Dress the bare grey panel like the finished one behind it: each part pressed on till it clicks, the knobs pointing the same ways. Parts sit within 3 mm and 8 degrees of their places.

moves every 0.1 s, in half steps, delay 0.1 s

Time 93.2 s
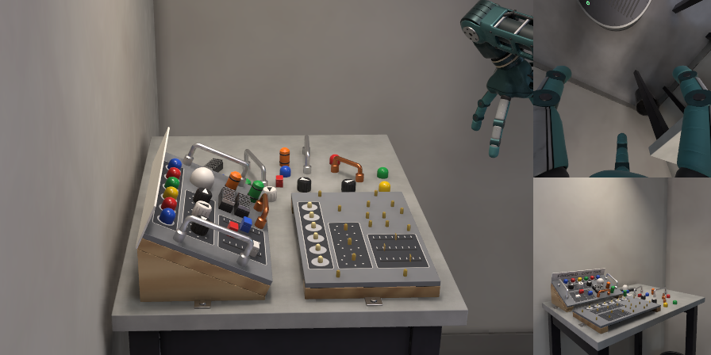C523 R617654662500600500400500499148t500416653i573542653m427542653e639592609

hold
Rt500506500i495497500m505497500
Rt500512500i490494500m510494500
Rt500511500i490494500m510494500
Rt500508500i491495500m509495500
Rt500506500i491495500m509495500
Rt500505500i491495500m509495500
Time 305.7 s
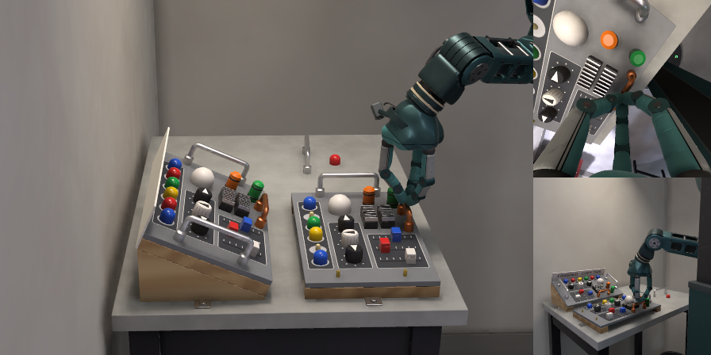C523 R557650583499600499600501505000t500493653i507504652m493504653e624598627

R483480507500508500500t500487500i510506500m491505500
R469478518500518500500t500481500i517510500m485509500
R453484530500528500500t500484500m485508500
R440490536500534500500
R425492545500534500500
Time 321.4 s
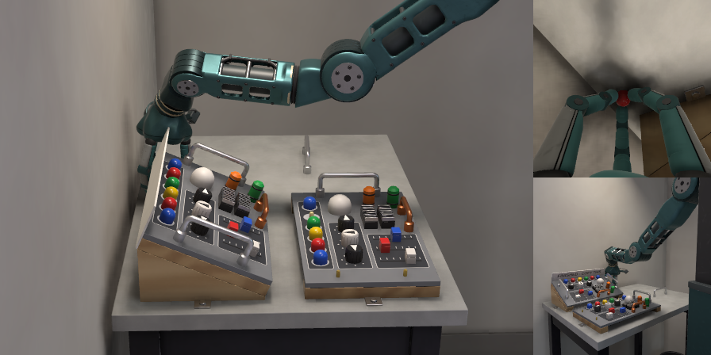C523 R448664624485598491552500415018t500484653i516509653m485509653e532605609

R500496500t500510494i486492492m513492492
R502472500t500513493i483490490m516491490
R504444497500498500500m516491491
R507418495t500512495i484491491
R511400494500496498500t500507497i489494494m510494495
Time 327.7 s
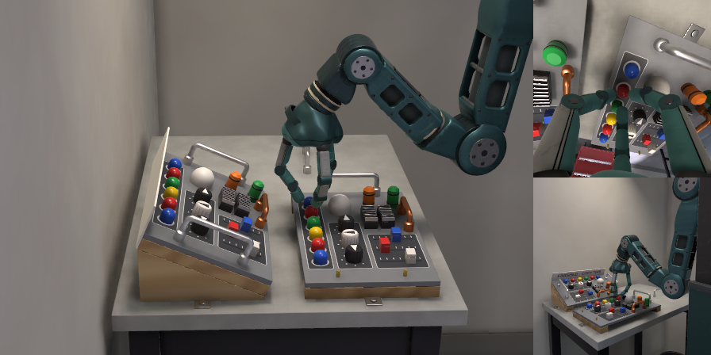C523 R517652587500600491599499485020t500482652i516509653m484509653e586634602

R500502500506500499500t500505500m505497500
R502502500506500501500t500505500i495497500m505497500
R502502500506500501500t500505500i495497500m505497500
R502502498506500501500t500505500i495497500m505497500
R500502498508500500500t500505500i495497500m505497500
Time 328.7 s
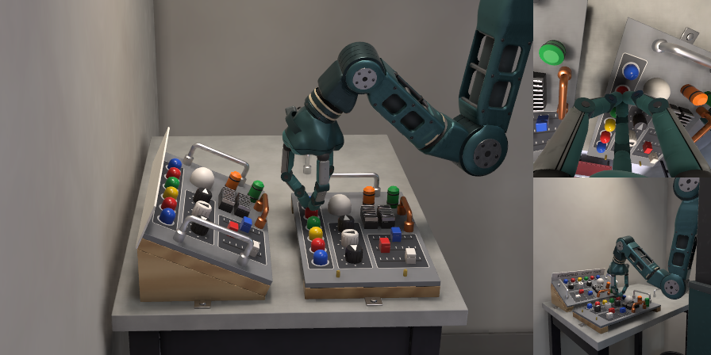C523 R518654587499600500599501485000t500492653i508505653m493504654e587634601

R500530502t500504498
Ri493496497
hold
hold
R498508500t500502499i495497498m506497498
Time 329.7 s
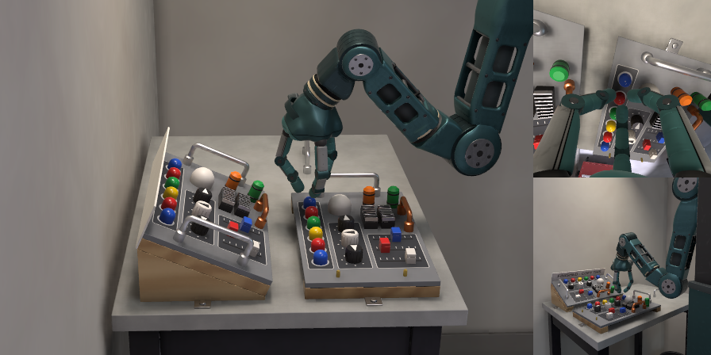C523 R518647596500600500596500473026t500477652i518511652m482510652e583634601

R498476594500536500500
R496496595500536500500
R498506594502536500500
R501508596502536500500
R499510598502536500500
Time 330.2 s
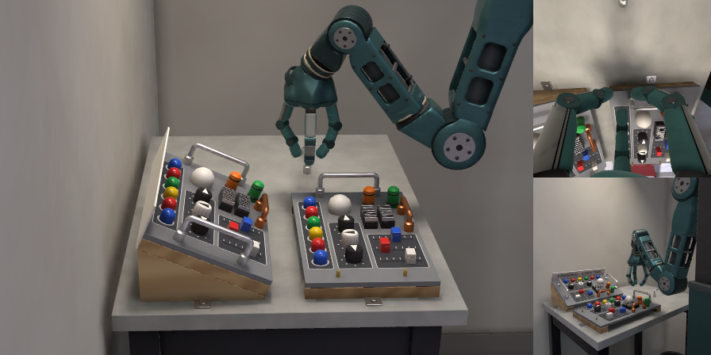C523 R518645622500600500582500442031t500476652i521512653m480512652e579633606

R498510602502536500500
R498510604502536500500
R498510604502534502500
R498510604502532502500
R499510600502528500500
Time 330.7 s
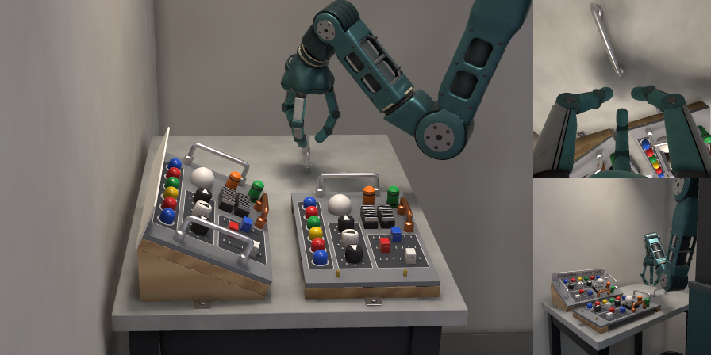C523 R518648651500600500559500419031t500476652i521512653m480512652e575631615

R500514580502522500500
R499518555502516500500
R499516527
R499510506
hold
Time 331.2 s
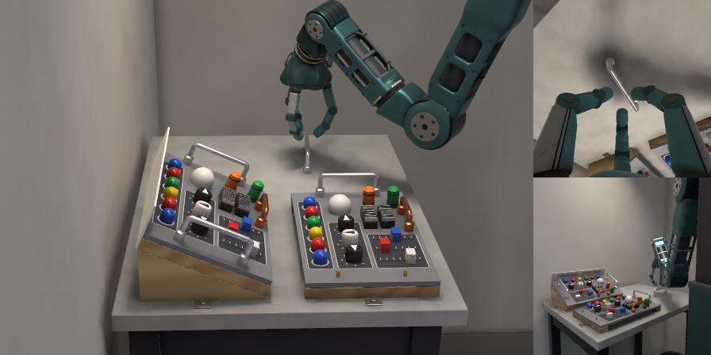C523 R518652664500600500548500412031t500476652i521512653m480512652e573630619

hold
hold
hold
R500514500t500505500i495497500m504498500
R502526500
R502528500t500505500i495497500m504498500
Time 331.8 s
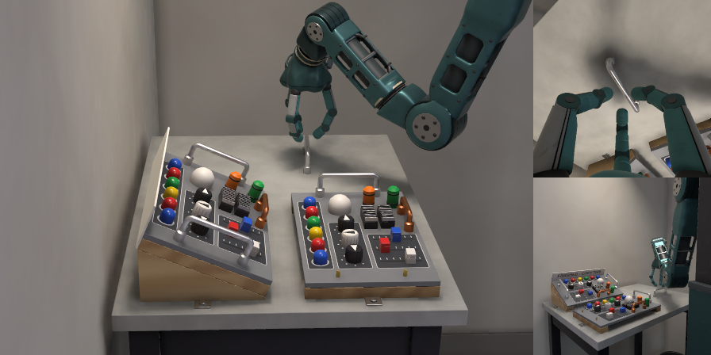C523 R518654664500600500549500413026t500479653i519511653m481511652e574631618

R500522500t500505500i495497500m504498500
R500512500t500505500i495497500m504498500
Rt500505500i495497499m504498500
Rt500505500i499499499m504498500
Rt500506500m504498500
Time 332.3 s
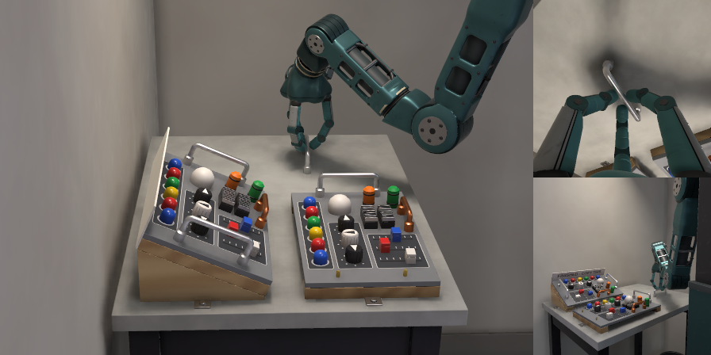C523 R518658664500600500549500413014t500485653i513508653m486508653e576631618

R500502500t500501499m505497500
Rm505497499
Rm505497499
Rm506497499
R500500500t500501500m502499499
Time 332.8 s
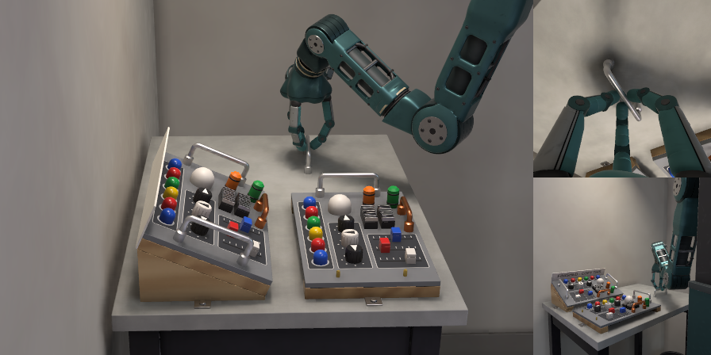C523 R518658664500600500549500413011t500487652i515509653m491505653e576631618

Rt500502499i496497498m503498498
hold
hold
hold
hold
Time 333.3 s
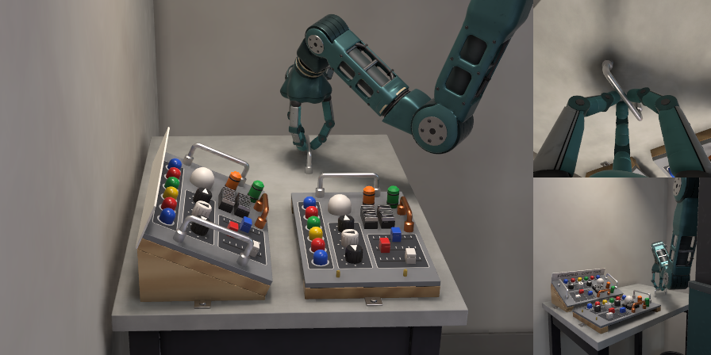C523 R518658664500600500549500413009t500488652i515509653m491505653e576631618

hold
R495478485498496500500
R491458465498488500500
R483456436500478502500
R478464409500470500500
R475470395500466500500
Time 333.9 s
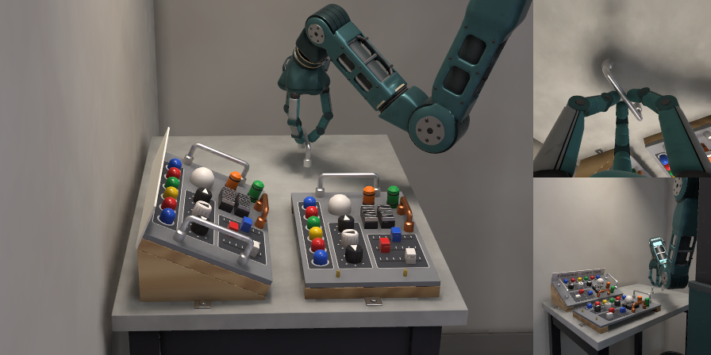C523 R515650654500600500559500419009t500488652i515509653m491505653e574631615

R475474395500466500500
R475474395498464498500
R473474397498464498500
R475474395498464500500
R477474394498464500500
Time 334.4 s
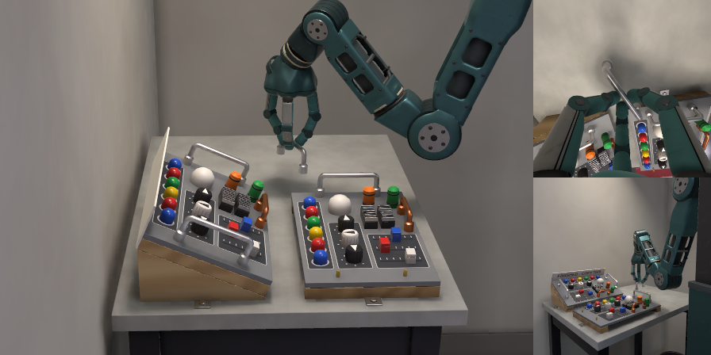C523 R508643625500600501582500443009t500488652i515509653m491505653e569630607

R483472393500462500500
R489474394500462500500
R499474394498464500500
R510476394498464500500
R520486394498464500500
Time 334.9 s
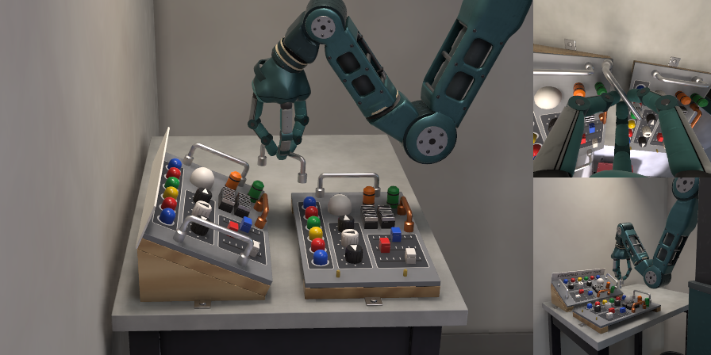C523 R505636596500600501597501474009t500488652i515509653m491505653e564628597

R528498395498464498500
R539508398498462498500
R548514403500462500500
R555516409500464500500
R562516412498464498500
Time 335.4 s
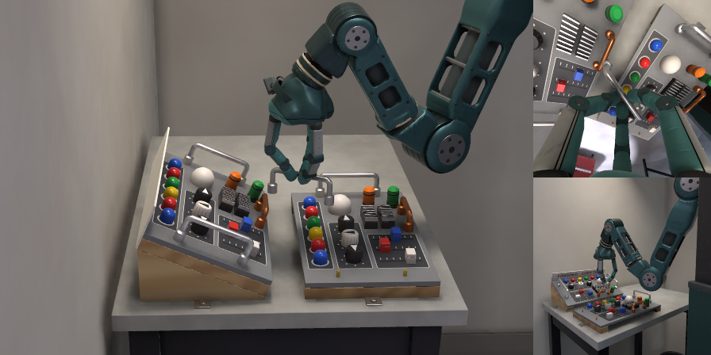C523 R515637568500600501600500509009t500488652i515509653m491505653e571630589

R564516414498462498500
R563516416498462498500
R563516416498462500500
R561520418498464500500
R549526437500472498500
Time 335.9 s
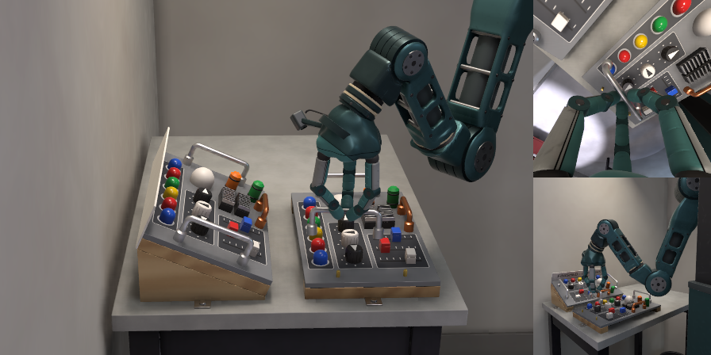C523 R532641544499600501590500544009t500488652i515509653m491505653e580631585

R533528459500482498500
R515520481
R503512495
R498504500498500500500
hold
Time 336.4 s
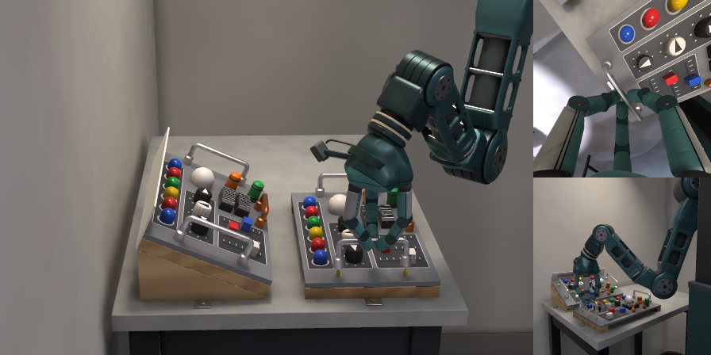C523 R538647536500600501584500554009t500488652i515509653m491505653e583632585

hold
R502500498513504504500
R503500493524508507500
R503500493519506504500
hold
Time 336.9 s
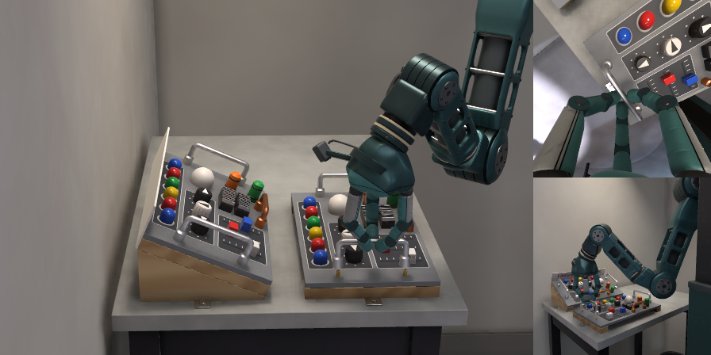C523 R538647536497599511586497551009t500488652i515509653m491505653e583631581

R500502500
hold
hold
hold
R502504500500500502500
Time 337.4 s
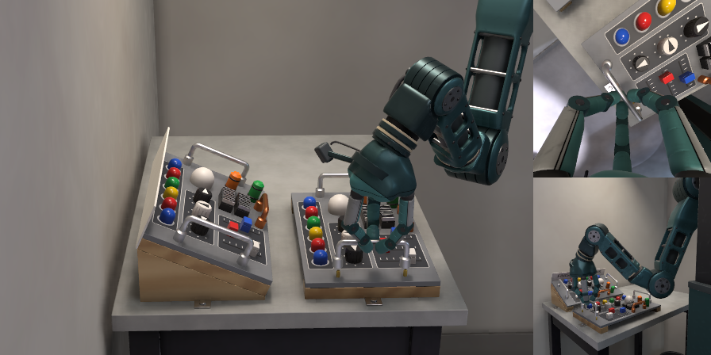C523 R538647536497599512586496550009t500488652i515509653m491505653e583631581

R502510500501500504500
R500514500
R500516502
hold
R500506500
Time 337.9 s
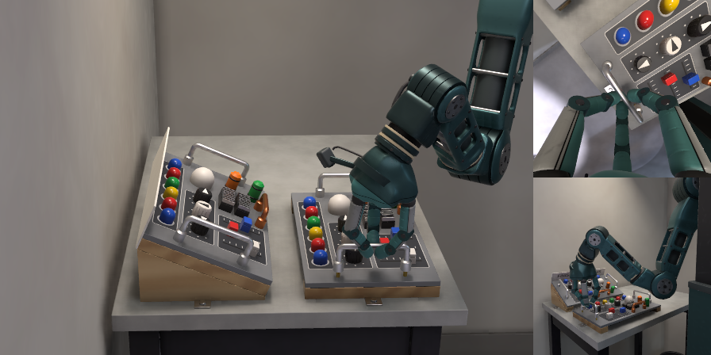C523 R538650536496599513586498550008t500488651i515508653m492504652e584631582

hold
R500500500
R500496500
R500486500
R500478500
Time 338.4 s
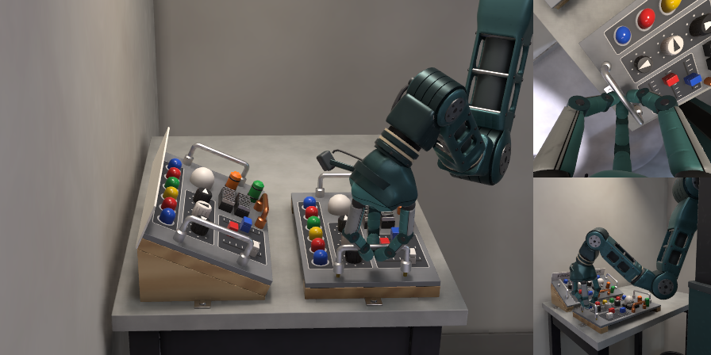C523 R538650536496599513586497550007t500488651i514508653m493504652e584631582

R500482500
R500490500
hold
hold
hold
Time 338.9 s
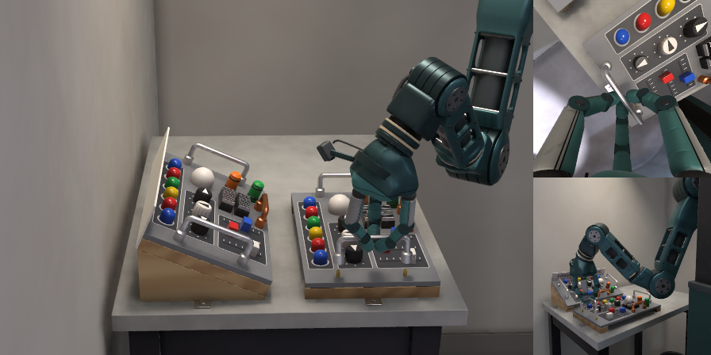C523 R538647536496599512587498550007t500488651i514508653m493504652e583631581

R500508500
R498514500
R500514500
R500510500
R500506500
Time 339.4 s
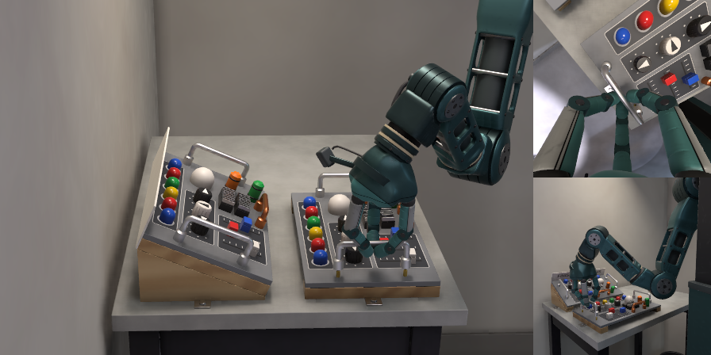C523 R538649536496599513586497550007t500488651i514508653m493504652e584631582

hold
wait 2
R500500500
R500502498
R500504500
R500506500
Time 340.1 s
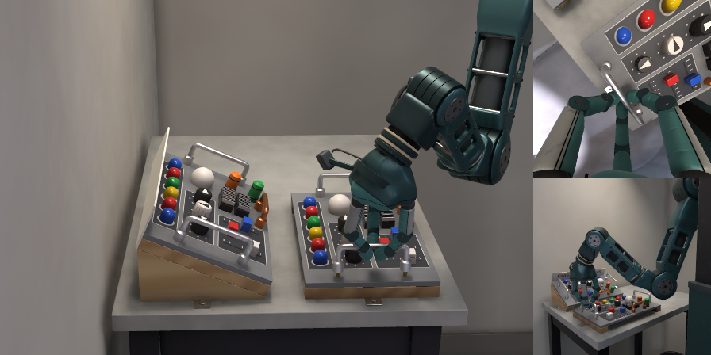C523 R538650535496599512587498550007t500488651i514508653m493504652e584631582

R500510500
R500512500
hold
hold
hold
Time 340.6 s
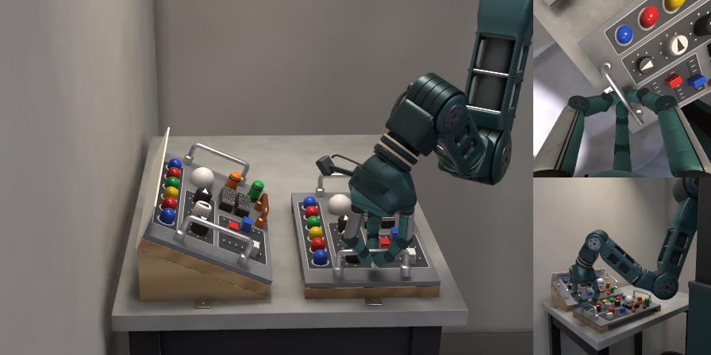C523 R538652535496599512586497550007t500488651i514508652m493504652e585632583

Rt500499500i498499499m500500499
Rt500495501i502501500m494503500
Rt500489501i506503500m488507501
Rt500489501i507504500m487507501
hold
hold
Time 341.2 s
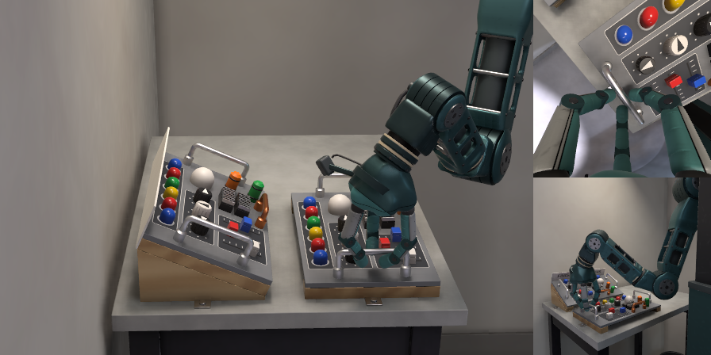C523 R538652535496599512586498550027t500477653i519511652m482511652e585632583

hold
hold
hold
hold
R500490500
